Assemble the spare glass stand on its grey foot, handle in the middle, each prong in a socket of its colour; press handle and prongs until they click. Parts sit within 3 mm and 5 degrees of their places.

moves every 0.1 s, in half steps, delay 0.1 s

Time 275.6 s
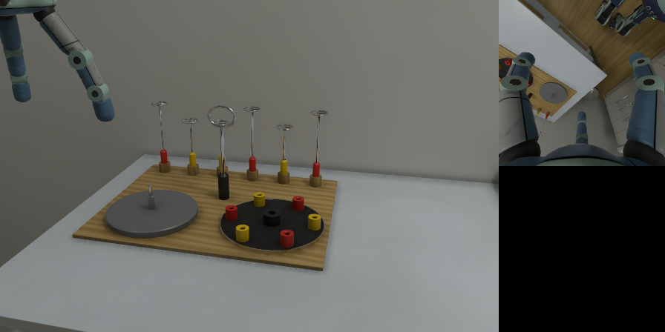C522 R443530363500600499400500507142t500418647i571541647m429541647e396433299

hold
B501499499
B505495498
B510489495
B515483493
B520479490
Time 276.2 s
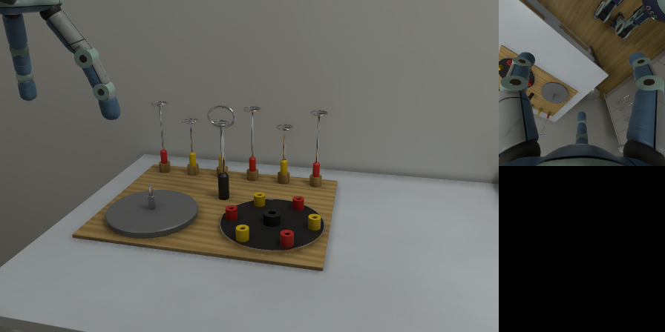C522 R446530364500600499400500507142t500418647i571541647m429541647e398433301

B524475488
B527471487
B530468486
B532465485
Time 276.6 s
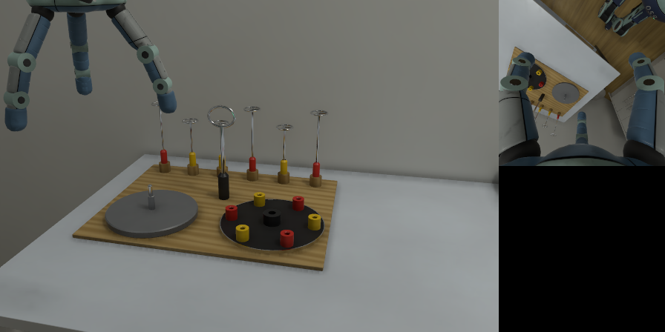C522 R460530372500600499401500511142t500418647i571541647m429541647e410433310

B533464484
B533464484
B533464483
B532465484
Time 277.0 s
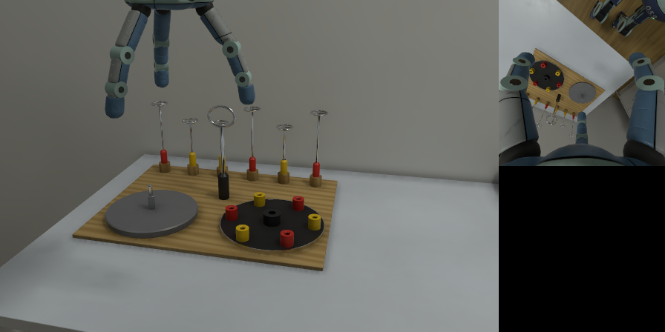C522 R481530382499600499401500515142t500418647i571541647m429541647e428433322

B530467485
B528470486
B525473488
B521477490
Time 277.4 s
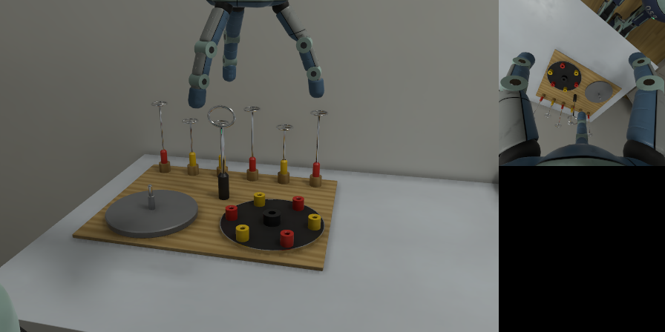C522 R501530391499600499402499520142t500418647i571541647m429541647e445433333

B517482492
B512487494
B507492496
hold
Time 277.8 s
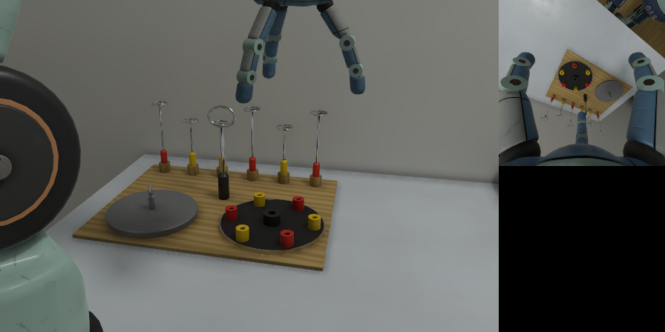C522 R513530395499600499403499523142t500418647i571541647m429541647e455433339

hold
hold
hold
hold
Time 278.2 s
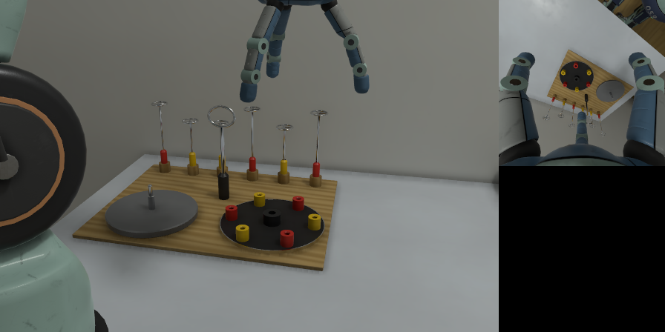C522 R513530395499600499403500523142t500418647i571541647m429541647e456433339

R500508508t500507500i494497500m506497500
R497518517500498500500t500512500i490494500m510494500
R496534533500492500500t500511500i490494500m510494500
R497552547500484500500t500509499i491495499m509495499
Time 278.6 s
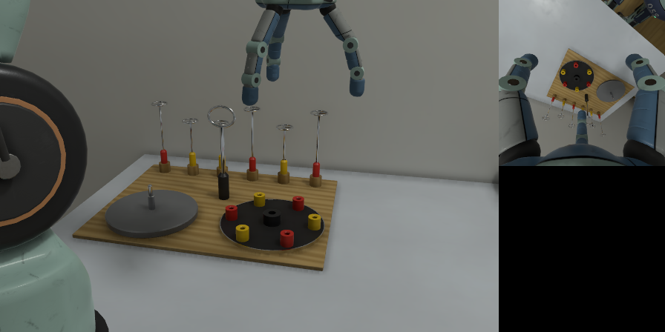C522 R513532397499600499403500522134t500425647i565538647m435538647e457433341

R495564558500478500500t500506500i491495500m509495500
R492568565502474500500t500505500i490495500m510495500
R492570567502474500500t500505500i490494500m510494500
R492572567502474500500t500507500i490494500m510494500
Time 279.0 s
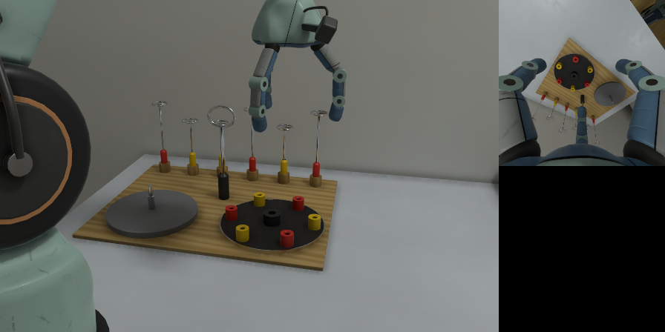C522 R512545409500600499400500507110t500435647i553531647m447531647e465436352

R492572565502474500500t500508500i490494500m510494500
R494572564502474500500t500508500i490494500m510494500
R493574560502472500500t500508500i490494500m510494500
R494576556502472500500t500508500i490494500m510494500
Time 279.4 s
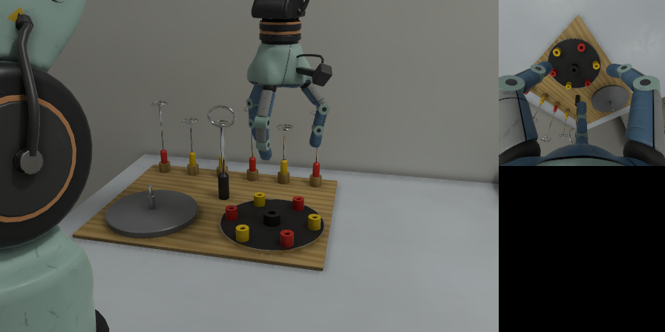C522 R510561423500600499401500487085t500444647i541524647m459524647e473444367

R495574548502476500500t500509500i489494500m511494500
R497568537502480500500t500511500i491495500m509495500
R497550519t500512500i495497500m505497500
R499530506t500512500i497498500m503498500
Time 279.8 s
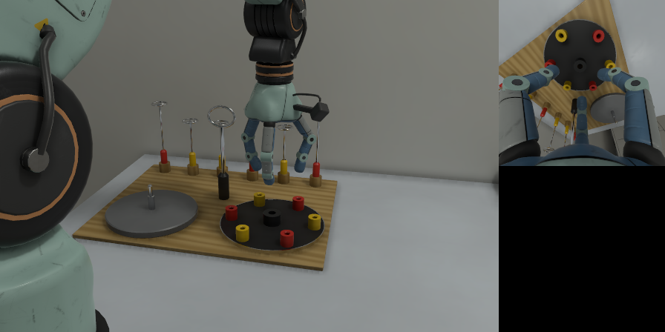C522 R509578434500600499405499468059t500455647i529517647m471517647e478453380

R500514500502500500500t500502499i498499499m502499499
R500504500t500503499i493496498m507496498
Rt500505500i499500500m501500500
Rt500505500i497498499m503498499
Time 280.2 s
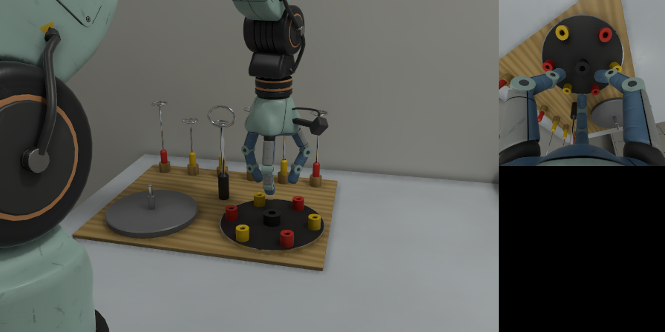C522 R509582434500600500405500467047t500463646i525515646m475515646e479455382

R500502500t500509498i491495497m509495497
R500514500t500502500i502501500m498501500
R500532500
R500556500i507504502m493504502
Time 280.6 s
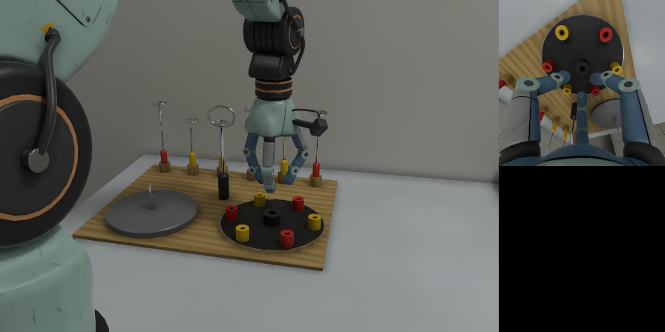C522 R509583434500600500405500467033t500472645i520511644m480511644e479456383

R500574500t500503500i498499501m502499501
R500564500i497498501m503498501
R500542500t500504500
R500518500t500504500i496498500m504498500
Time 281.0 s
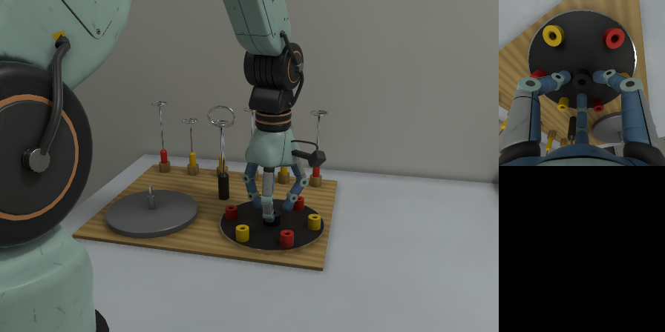C522 R509597434500600499405500467038t500472646i523513647m477513647e483463389

Ri496498500m504498500
R500500500t500504501
Rt500503499i495497498m505497498
Rt500512495i484490491m516490491
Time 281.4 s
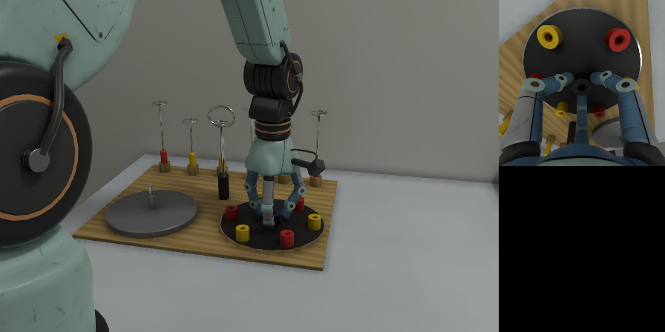C522 R509599434500600500405500467030t500477647i520512647m480512647e483465390

Rt500519490i475485484m525485484
Rt500517491i477487486m522487486
Rt500516492i478488487m521488487
Rt500516492m522488487
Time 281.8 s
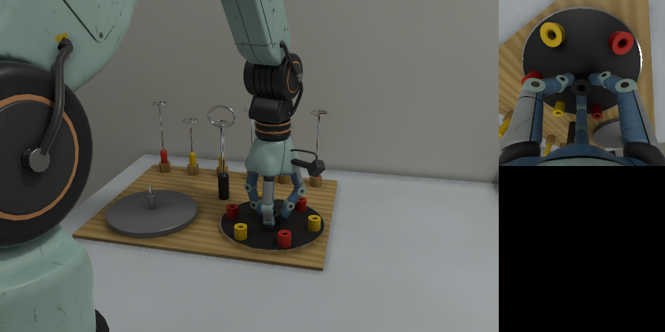C522 R509599434500600500405500467025t500479645i517511645m482510646e483465391

Rt500517491i477486485m524488485
Rt500518491i476485485m525487485
hold
Rt500519490i475485483m527486483
R500498500
Rm526486483
Ri475485484
R500492500
R500482500
R491468498
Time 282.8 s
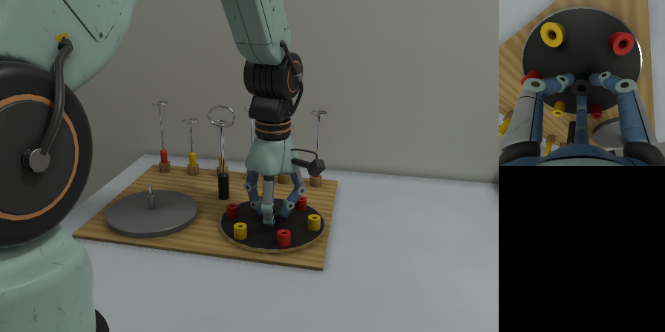C522 R509599434500600500405500467025t500479645i517511645m482510645e483464390

R479452496
R459444498
R432442497
R412450496
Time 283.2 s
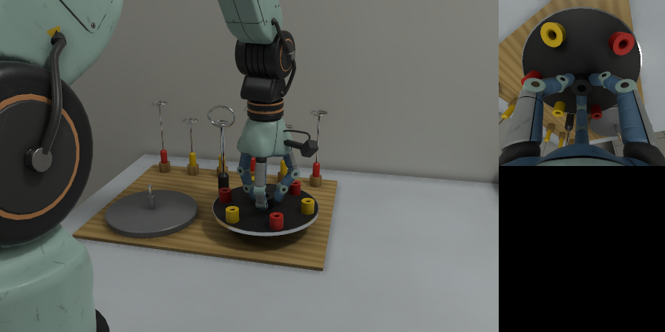C522 R504589434500600500405500467025t500479645i517511645m482510645e478458385

R402458500
R398468507i475484483m527487483
R395476516
R397486524
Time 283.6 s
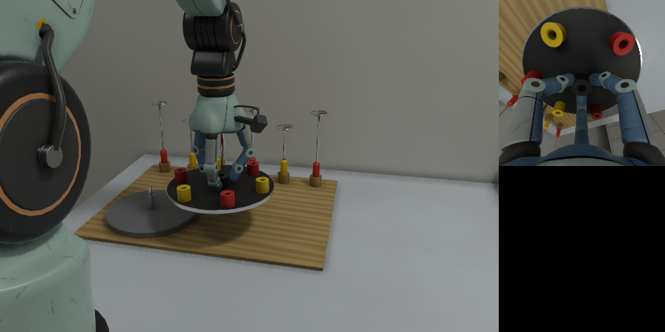C522 R483580434501600500405501467025t500479645i517511645m482510645e467450380

R396496532
R405502536
R421506533
R444510525
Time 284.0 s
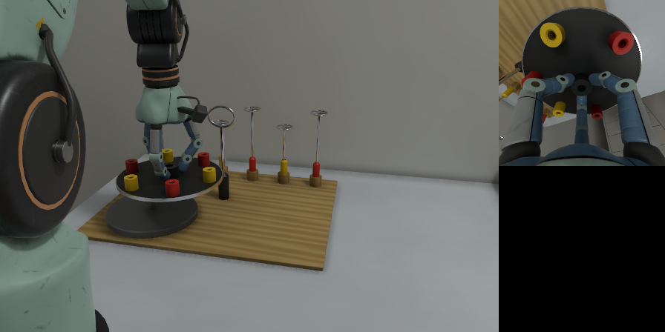C522 R461578441501600500405501467025t500479645i517510645m482510645e458451382

R465512517
R483510507
hold
hold
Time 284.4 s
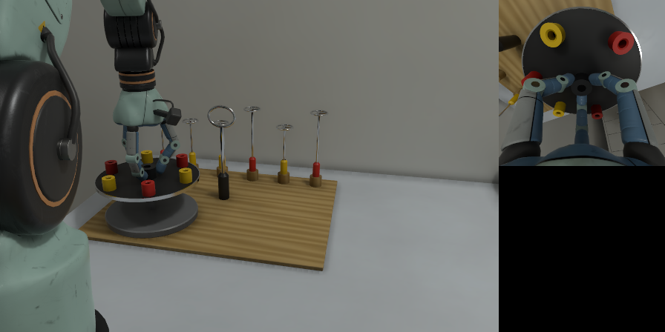C522 R452581444501600500405501467025t500479645i518510645m482510645e454453386

R500498500
hold
R500502500502496502500
R500506500502494502500
R500508500502494502500
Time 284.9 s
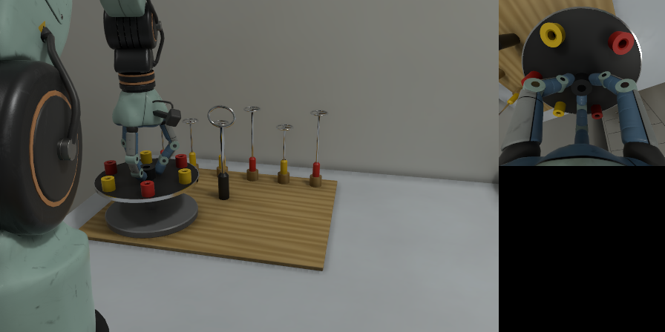C522 R452581445500600500406500466025t500479645i518510645m482510645e455453386

R500510500
R500510500
R500510500
R500508500
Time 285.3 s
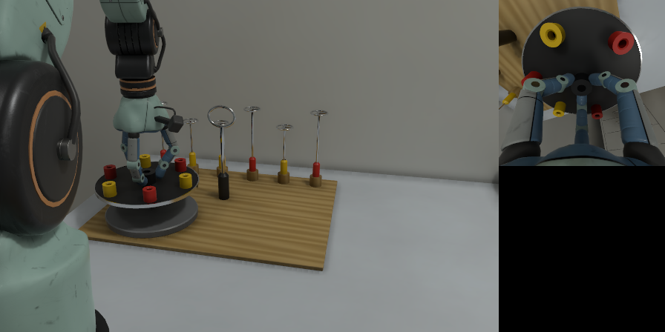C522 R452584444499600501407500464025t500479645i518510645m482510645e455454387

hold
hold
hold
R500510500
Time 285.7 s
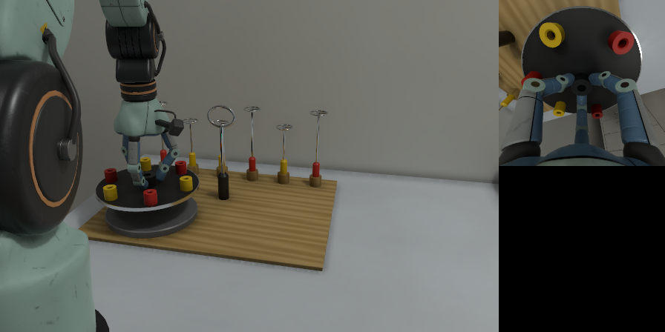C522 R452585444499600501407500464025t500479645i518510645m482510645e455455387

R500524502
R500534502
R498538500
R498532500
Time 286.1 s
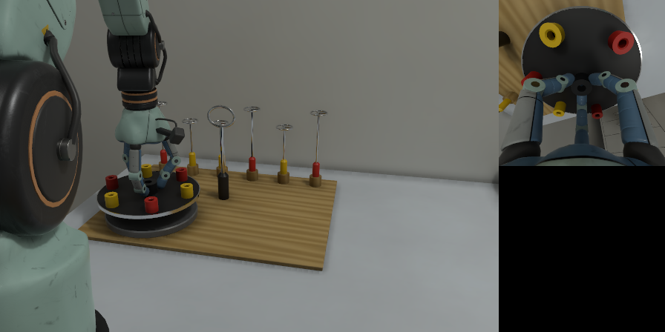C522 R452590445499600501407500464025t500479645i518510645m483510645e455457390

R498528500t500516492i479488488m521489487
R498516500t500506498i492496497m508496497
R498508500t500499500i501501500m499501500
Rt500497500i503502500m498502500
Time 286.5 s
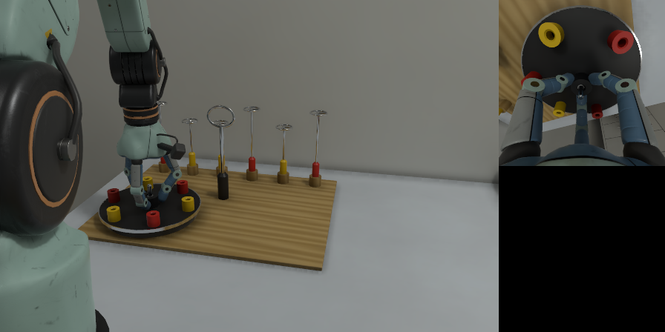C522 R452596444499600501407500464026t500478645i518510646m482510646e455461394

R500498500t500496500i504502500m496503500
R500488500t500491500i508505500m491506500
R500472500t500492501m492505501
R504448501t500495501i505504501
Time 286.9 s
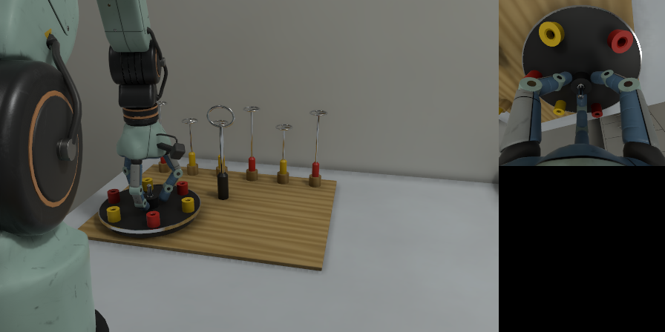C522 R452595445499600501407500464037t500473646i523512646m478513646e455460393

R511426502
R522412506500502498500
R534408510498504498500
R544410516
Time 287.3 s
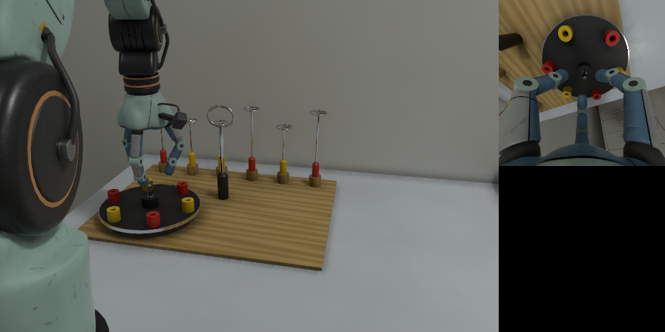C522 R454580445500600502407500464048t500468646i528516647m473516647e456452385

R550412519498504500500
R555416522
R560422525500504500500
R565432532500504498500
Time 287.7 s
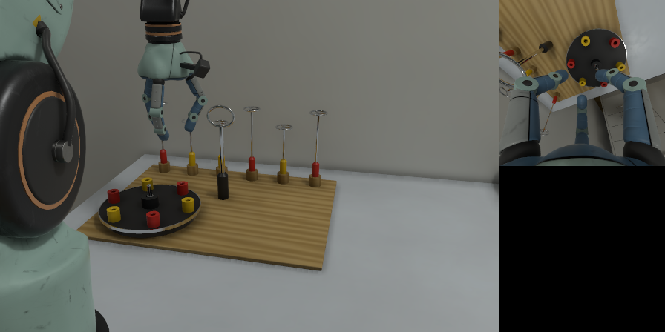C522 R465560450500600501406500467048t500468646i528516647m472516647e459447377

R569444540500504498500
R563468543498504500500
R555490543498504500500
R537508532500504498500
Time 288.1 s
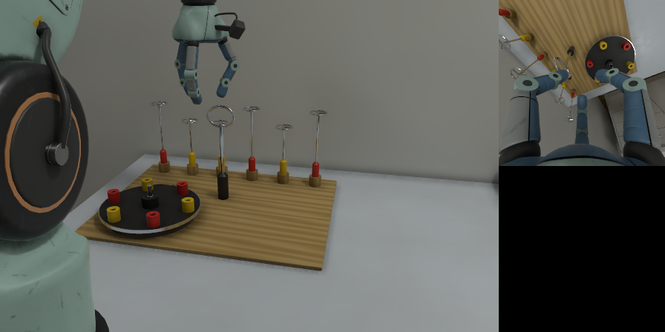C522 R480548458500600500405500470048t500468646i528516647m472516647e464449379

R522514520
R508510509
hold
hold
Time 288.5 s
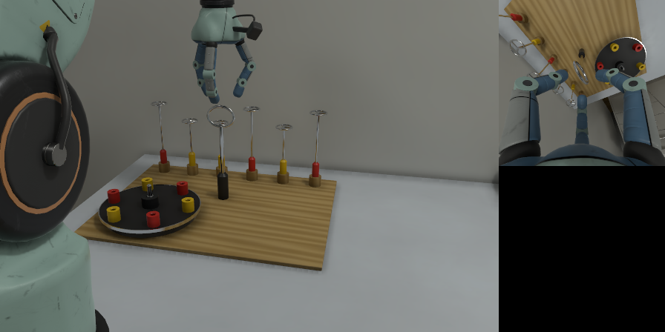C522 R485550463500600500404500472048t500468646i528516647m472516647e466453384

hold
R500500500
R500502500
R500514502
R500530502
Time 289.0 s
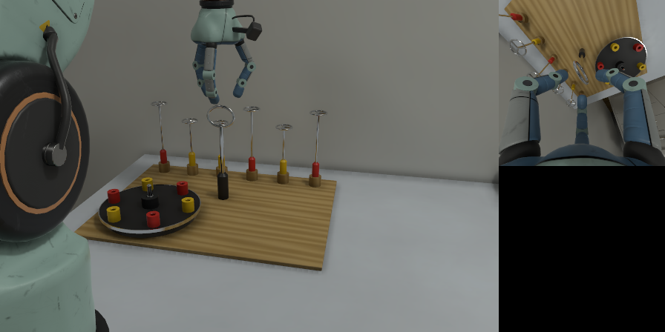C522 R485550463500600500404500472048t500468646i528516647m472516647e466453384

R500558502
R500584502
R500594502
R500590500t500506500i495497500m505497500
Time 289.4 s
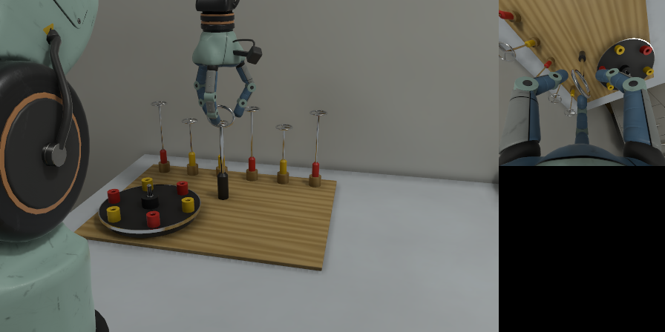C522 R485562463500600500404500472048t500468646i528516647m472516647e467457389

R500568500t500512500i489494500m510494500
R500542500t500512500i489494500m510494500
R500520500t500512500i489493500m511493500
Rt500512500i489493500m511493500
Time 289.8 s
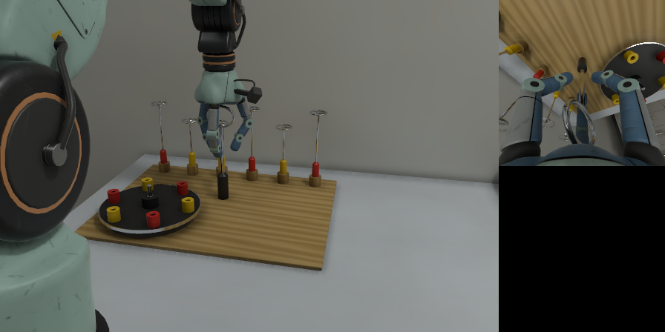C522 R485577463500600500404500472030t500478647i520512647m480512647e469463394

Rt500503499i496497498m504497498
Rt500507497i491495495m509495495
Rt500502500i497498499m503499499
Rt500506499i493496498m506496498
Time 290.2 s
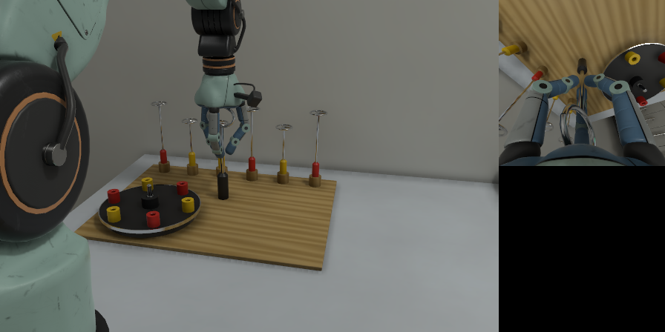C522 R485578463500600500404500472009t500487646i511506645m489506645e469463394

Rt500508497i490494496m510494496
R500500500500500502500t500509495i488493493m512493493
hold
hold
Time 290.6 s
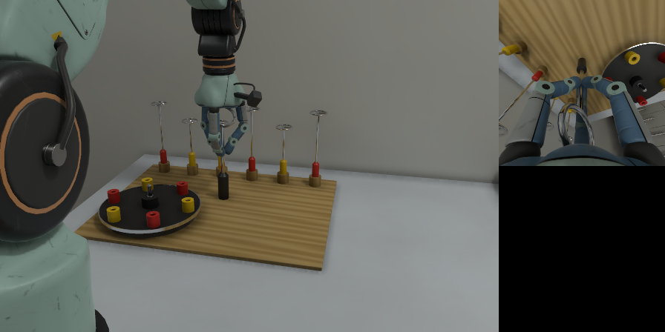C522 R485578463500600500404500472003t500490646i508504645m492505645e469463394

hold
R500490500
R498480500
R496464499
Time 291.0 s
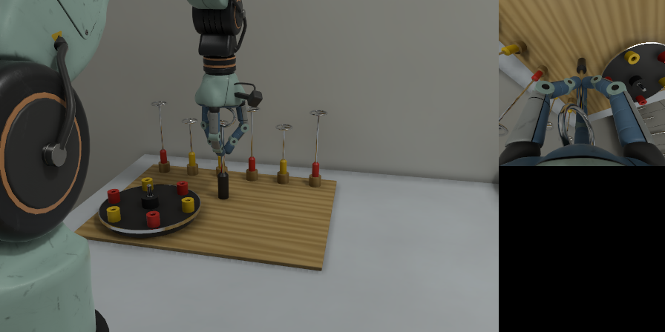C522 R485577463500600500404500472002t500490645i508504645m492505645e469463394

R491452494
R475446486
R457448476
R436454463
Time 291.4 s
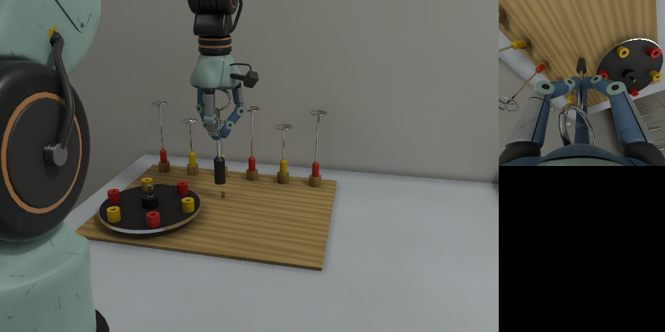C522 R482568462500600500404500472002t500490645i508504645m492505645e467458389

R420460454
R411470452
R414480453
R427494459
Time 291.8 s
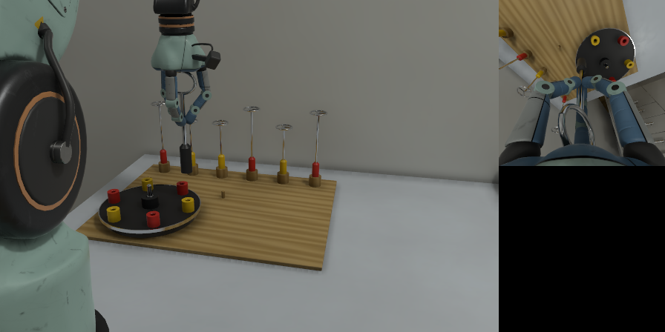C522 R466559453500600501404500472002t500490645i508504645m492505645e459448379

R441504468
R462510481
R482512489
R493508495
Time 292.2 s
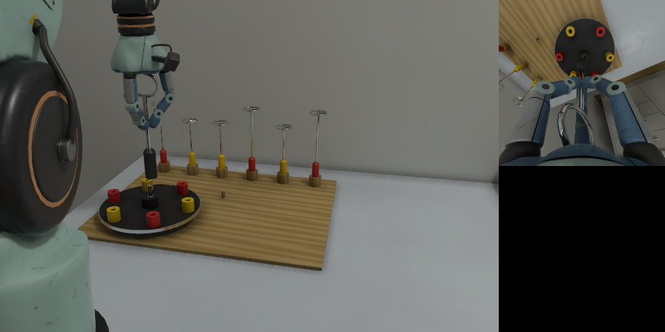C522 R453559445500600500404500472002t500490645i508504645m492505645e455445374

R498502500
hold
hold
hold
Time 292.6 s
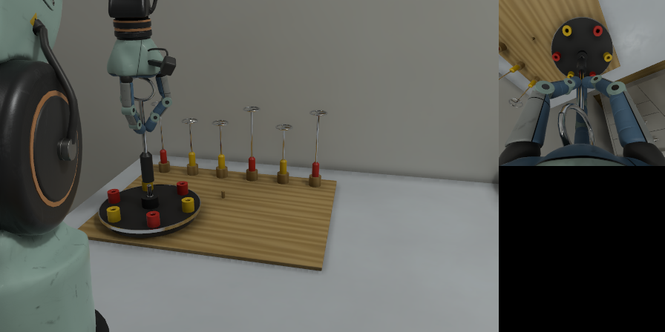C522 R452560445500600500404500472002t500490645i508504645m492505645e455445374

hold
R500500500
hold
hold
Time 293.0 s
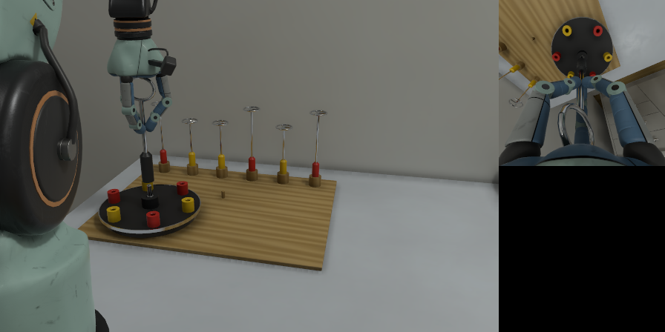C522 R452560445500600500404500472002t500490645i508504645m492505645e455445374

R500502498
R501504494502502500500
R501506494504504499500
R499508496
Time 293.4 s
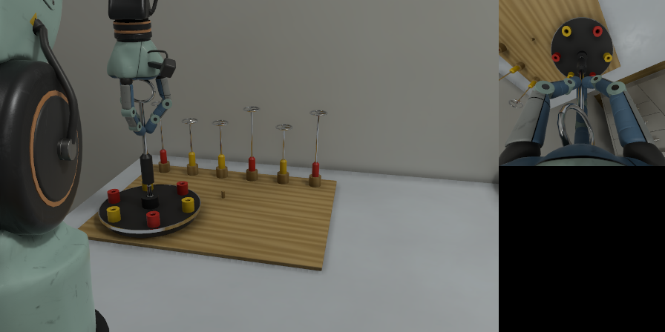C522 R452561444500600501404500472002t500490645i508504645m492505645e455445374

R500508500
R500510500
R500510500
R500510500
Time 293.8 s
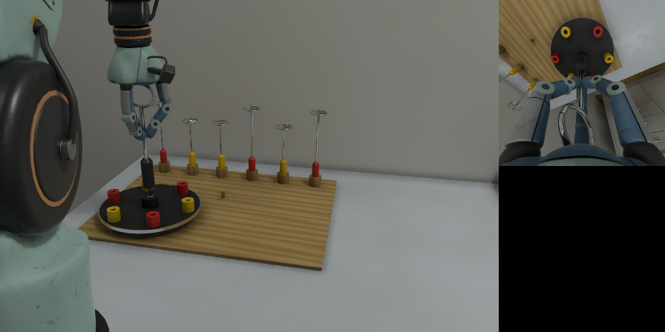C522 R452563444500600502404501473002t500490645i508504645m492505645e455445374

R500506500
R500502500
hold
hold
R500508500
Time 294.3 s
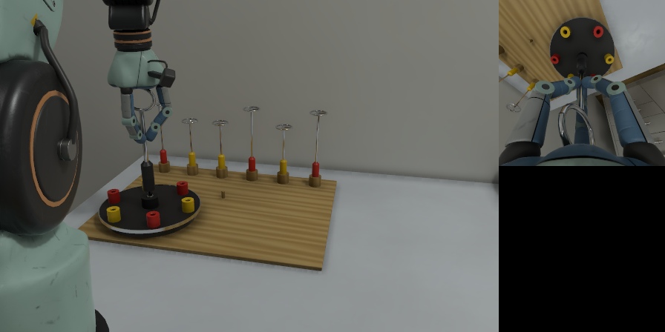C522 R452564444500600502404501473002t500490645i508504645m492505645e455446375

R500516500
R500518500i489495493m510493493
R500516500
R500518500
